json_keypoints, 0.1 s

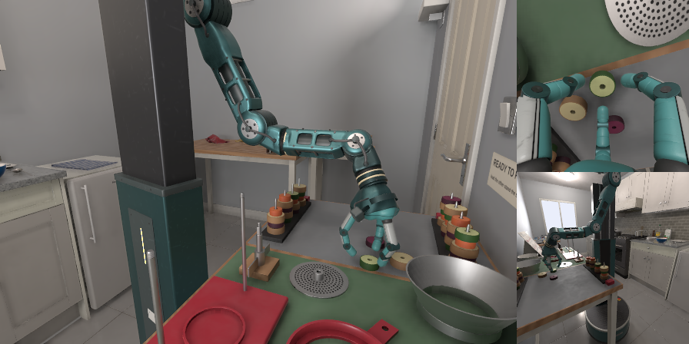R 123 -461 897, 0 0 -100, 54 84 0, 57, tips 0 -36 152, 32 18 152, -32 18 153. Base. Camera -469 -625 1231, 75 62 -25, 64 -77 -2
{"arm": {"points": [123.1, -460.5, 1017.3, 102.3, -493.1, 897.4, 143.8, -428.6, 897.2], "thumb": [0.0, -36.4, 152.4], "index": [31.9, 18.4, 152.5], "middle": [-31.8, 18.4, 152.6]}, "base": [0.0, 0.0, 0.000]}

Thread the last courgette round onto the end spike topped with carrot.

{"arm": {"points": [124.1, -460.7, 1003.2, 105.7, -490.0, 883.3, 142.3, -432.0, 883.1], "thumb": [0.0, -31.4, 152.4], "index": [28.0, 15.4, 152.5], "middle": [-26.8, 15.4, 152.6]}}
